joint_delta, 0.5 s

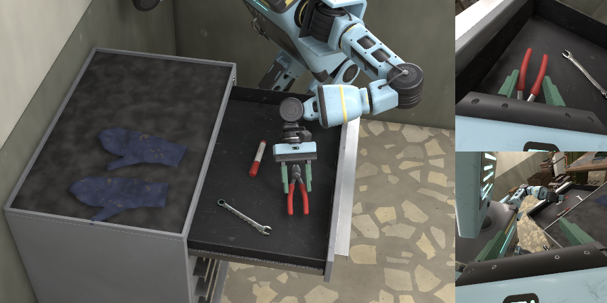R joints 101 13 -8 98 -61 103 -5, 409 -93 394, -36 89 -29, 93 32 -18, 110. L joints 132 93 -116 126 -147 86 101, 429 581 36, 37 66 -65, 87 -49 0, 50. Torso joints 366. Camera 1243 1471 1382, -39 -59 -71, -83 56 -1

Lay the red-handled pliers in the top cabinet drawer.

R500500500499500500499500 L478495487491482480522492
